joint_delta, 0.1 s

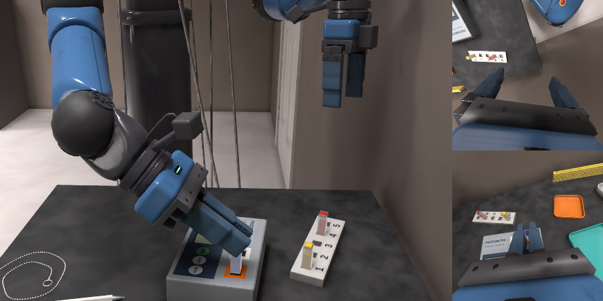R joints 7 14 63 54 -61 96, 600 -122 895, 45 66 -60, 83 -56 0, 11. L joints -8 -4 118 1 -108 40, 419 163 992, 11 -3 -99, -52 85 -8, 94. Torso joints 817. Camera 1023 -334 1214, -83 39 -39, 42 91 1

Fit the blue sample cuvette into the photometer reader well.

R500504488504505492497
